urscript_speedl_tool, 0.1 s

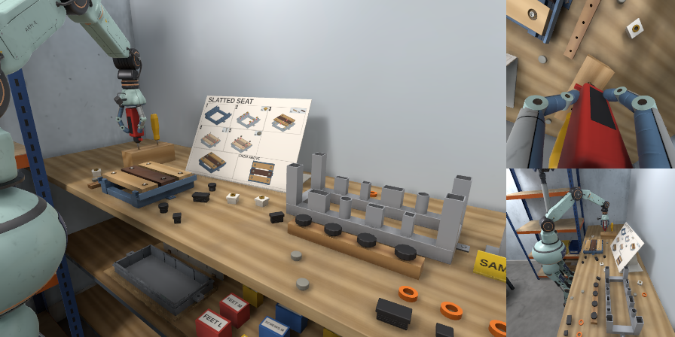R -448 206 1157, -1 100 0, -78 0 62, 40, tips 0 -26 145, 25 15 145, -25 14 146. Base. Camera 354, 0 30 95, 100 2 0

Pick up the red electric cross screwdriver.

speedl(in_tool([0.008, 0.005, -0.071, 0.00, 0.00, 0.00]), a=5)
rq_move(209)
set_thumb([0.000, 0.000, 0.000])
set_index([-0.003, 0.013, 0.003])
set_middle([0.009, 0.010, -0.006])
set_base([0.000, 0.000, 0.00])
